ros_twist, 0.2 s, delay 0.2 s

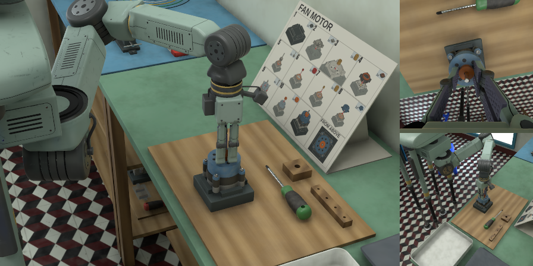R 571 0 129, 0 0 -100, -22 -97 0, 28. Base. Camera 122 -944 864, 32 77 -55, 92 -38 0

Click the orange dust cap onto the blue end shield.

twist: {linear: {x: 0.000, y: 0.000, z: 0.000}, angular: {x: 0.00, y: 0.00, z: 0.00}}
gripper: {position: 0.040}
cmd_vel: {linear: {x: 0.000, y: 0.000}, angular: {z: 0.00}}
